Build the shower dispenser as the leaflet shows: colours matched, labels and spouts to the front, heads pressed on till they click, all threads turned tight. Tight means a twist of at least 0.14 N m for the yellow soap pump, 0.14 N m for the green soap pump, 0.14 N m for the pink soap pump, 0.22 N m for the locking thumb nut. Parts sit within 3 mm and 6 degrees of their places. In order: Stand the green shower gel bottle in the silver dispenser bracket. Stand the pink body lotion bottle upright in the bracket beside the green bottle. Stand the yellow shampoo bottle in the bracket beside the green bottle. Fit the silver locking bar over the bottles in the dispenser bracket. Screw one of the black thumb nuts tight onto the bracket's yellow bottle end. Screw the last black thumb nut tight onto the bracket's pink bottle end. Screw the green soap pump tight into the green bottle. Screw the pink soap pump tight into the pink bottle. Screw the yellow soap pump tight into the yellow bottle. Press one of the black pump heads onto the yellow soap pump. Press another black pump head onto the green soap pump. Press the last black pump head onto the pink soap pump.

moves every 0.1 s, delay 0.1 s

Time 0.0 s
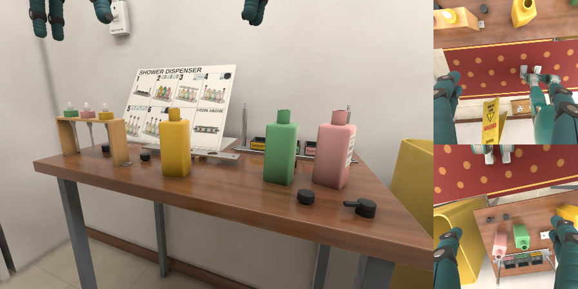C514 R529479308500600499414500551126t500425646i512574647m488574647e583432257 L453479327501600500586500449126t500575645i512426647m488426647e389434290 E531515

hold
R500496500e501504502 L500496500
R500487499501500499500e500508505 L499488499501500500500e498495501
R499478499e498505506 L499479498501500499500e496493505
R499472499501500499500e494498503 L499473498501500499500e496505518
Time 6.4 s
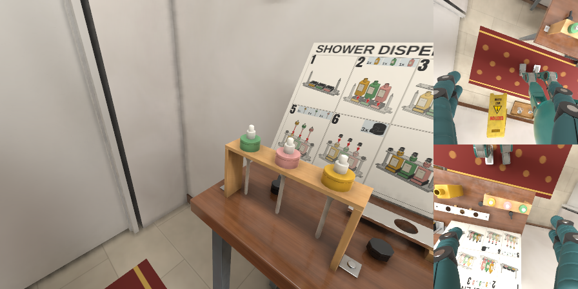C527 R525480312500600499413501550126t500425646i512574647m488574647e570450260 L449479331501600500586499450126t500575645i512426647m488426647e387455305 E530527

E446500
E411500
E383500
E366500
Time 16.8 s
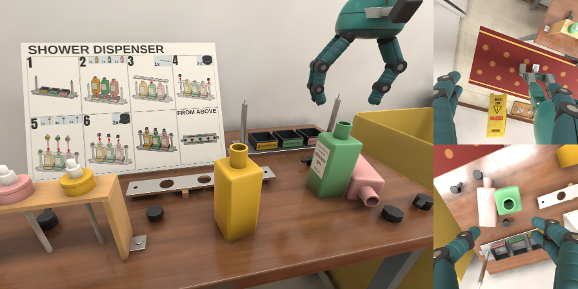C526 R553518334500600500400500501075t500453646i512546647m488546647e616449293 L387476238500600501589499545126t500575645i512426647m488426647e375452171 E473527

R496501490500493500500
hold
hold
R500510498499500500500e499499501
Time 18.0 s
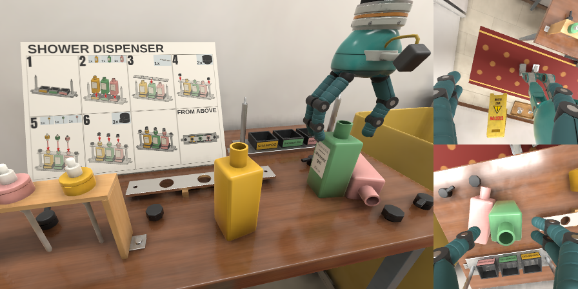C526 R551533329500600500400500492075t500453646i512546647m488546647e615453295 L386475238500600501589500545126t500575645i512426647m488426647e375451171 E473527

R500512500
R500508500
R500505500
R500503500
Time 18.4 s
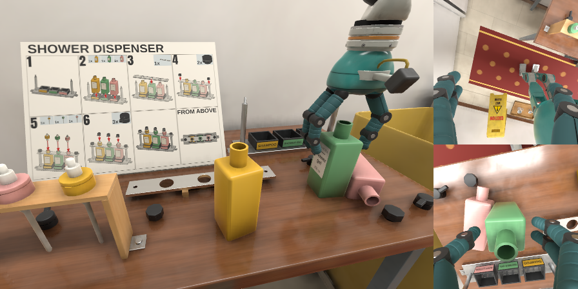C526 R551538329500600500400500492075t500453646i512546647m488546647e614455296 L387475238500600501589500545126t500575645i512426647m488426647e375451171 E473527

hold
hold
hold
Rt500505500i500495500m500495500
hold
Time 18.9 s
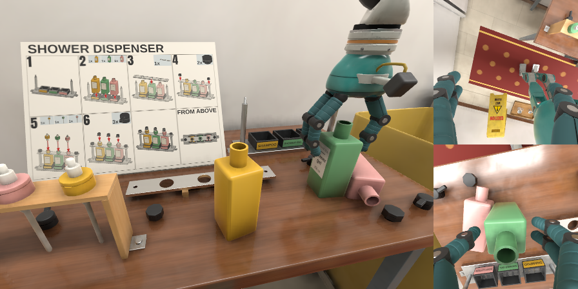C526 R551538329500600500400500492074t500454646i512545647m488545647e614455296 L387475238500600501589500545126t500575645i512426647m488426647e375451171 E473527

Ri500495500
Rt500505500i500495500m500495500
Rt500505500i500495500m500495500
Rt500505500i500495500m500495500
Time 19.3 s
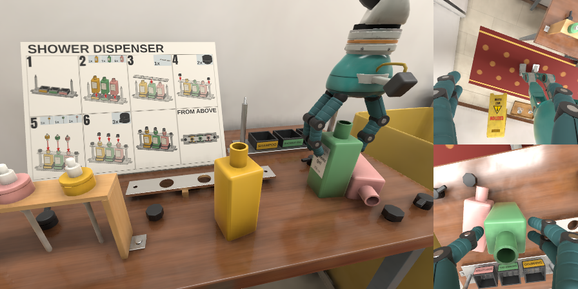C526 R551538329500600500400500492062t500460646i512539647m488539647e614455296 L387475238500600501589500545126t500575645i512426647m488426647e375451171 E473527

Rt500505500i500495500m500495500
Rt500505500i500495500m500495500
Rt500505500i500495500m500495500
Rt500505500i500495500m500495500
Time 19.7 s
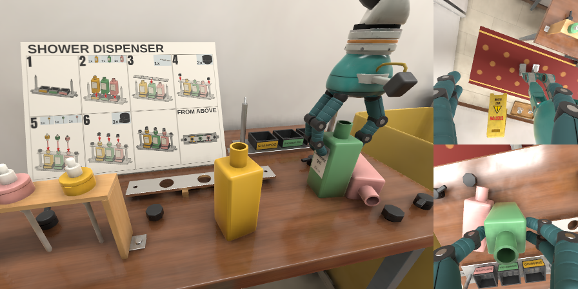C526 R551538329500600500400500492051t500466646i512534647m488534647e614455296 L387475238500600501589500545126t500575645i512426647m488426647e375451171 E473527

Rt500502500i500495500m500495500
Rt500504499i500497499m500497499
Rt500513497i500491498m500491498
Rt500522494i500485496m500485496
R500495500t500523493i500483496m500483496
R500487500t500523493i500482496m500482496
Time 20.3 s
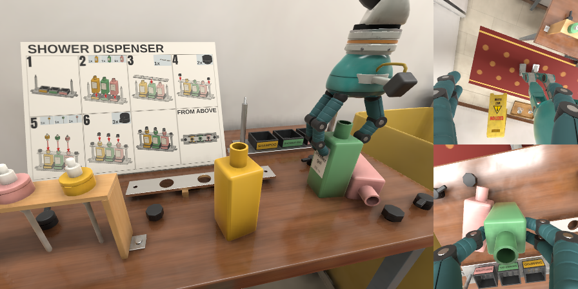C526 R551538329500600500400500492046t500468645i512532646m488532647e614454296 L387475238500600501589500545126t500575645i512426647m488426647e375451171 E473527

R498481502500498500500
R495480505500493500500
R490481513500484500500
R484480525500473500500
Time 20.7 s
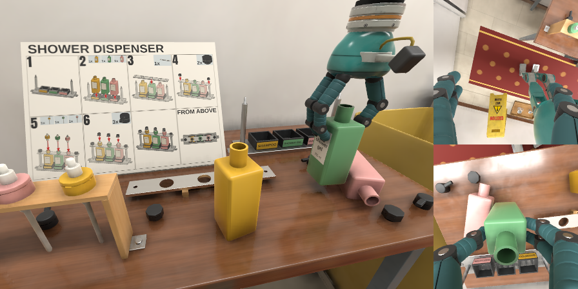C526 R549529332500600500402500480046t500468645i512532646m488532647e613453297 L387475238500600501589500545126t500575645i512426647m488426647e375451171 E473527

R482482533500465499500
R483485539500460499500e475505520
R487490542500459500500e474505519
R492492544501459500500e475506517
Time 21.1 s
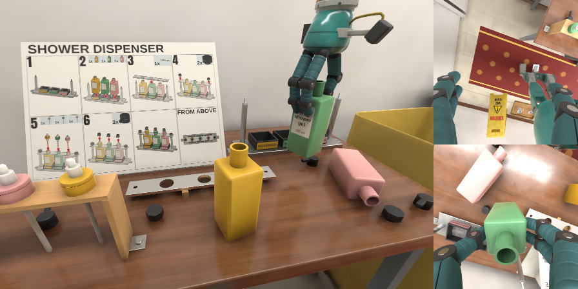C526 R542523348500600499428499431046t500468645i512532646m488532647e603455305 L387475238500600501589500545126t500575645i512426647m488426647e375451171 E473527

R497496544501458500500e476508515
R502496545501459500500e477507513
R507499543501459500500e477507512
R512504539501461500500
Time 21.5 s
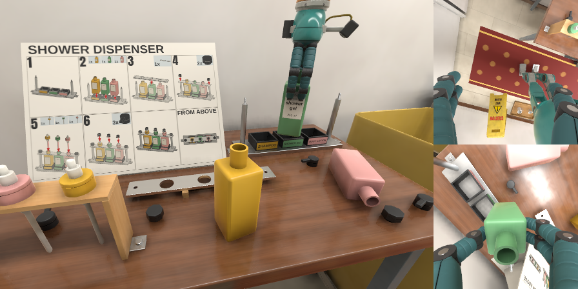C526 R542522367500600499481499402046t500468645i512532646m488532647e592459311 L387476238500600501589500545126t500575645i512426647m488426647e375452171 E473527

R513504533502467500500
R511508523501476499500
R508509514501486499500
R504508507501494500500
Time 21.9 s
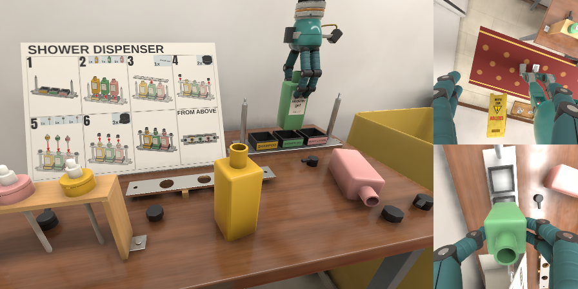C526 R547525378500600499518499402046t500468645i512532646m488532647e586463314 L386476238500600501589500545126t500575645i512426647m488426647e375451171 E473527

R502505503
hold
R501501500
hold
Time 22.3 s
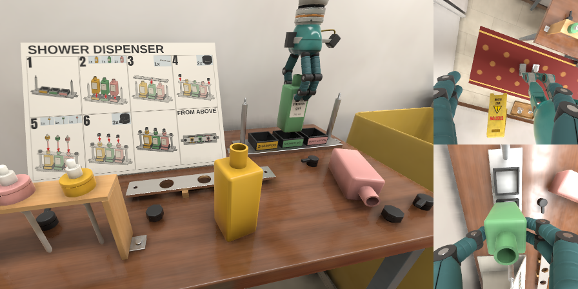C526 R547527379500600500520500402046t500468645i512532646m488532647e585463314 L387476238500600501589500545126t500575645i512426647m488426647e375451171 E473527

hold
R499505496
R498509493
R499509495501499500500
